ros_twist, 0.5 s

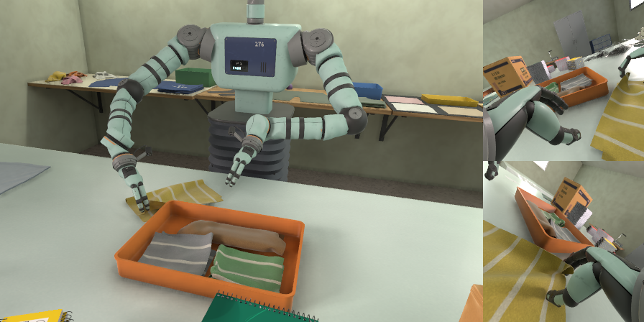R 566 -179 24, 3 28 -96, 79 58 19, 40, tips 13 13 104, 18 66 105, 4 66 105. L 442 34 77, 33 -38 -86, -94 -25 -24, 39, tips 13 -14 105, 18 -66 105, 3 -66 106. Base. Camera 1253 263 470, -90 -22 -37, -25 97 3

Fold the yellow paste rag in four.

right_twist: {linear: {x: 0.001, y: 0.003, z: -0.006}, angular: {x: 0.00, y: 0.00, z: 0.00}}
right_gripper: {position: 0.045}
right_thumb: {thumb_x: 0.000, thumb_y: -0.006, thumb_z: 0.000}
right_index: {index_x: 0.000, index_y: 0.004, index_z: 0.000}
right_middle: {middle_x: 0.000, middle_y: 0.006, middle_z: 0.000}
left_twist: {linear: {x: 0.000, y: 0.000, z: 0.000}, angular: {x: 0.00, y: 0.00, z: 0.00}}
left_gripper: {position: 0.040}
left_thumb: {thumb_x: 0.000, thumb_y: 0.000, thumb_z: 0.000}
left_index: {index_x: 0.000, index_y: 0.000, index_z: 0.000}
left_middle: {middle_x: 0.000, middle_y: 0.000, middle_z: 0.000}
cmd_vel: {linear: {x: 0.000, y: 0.000}, angular: {z: 0.000}}
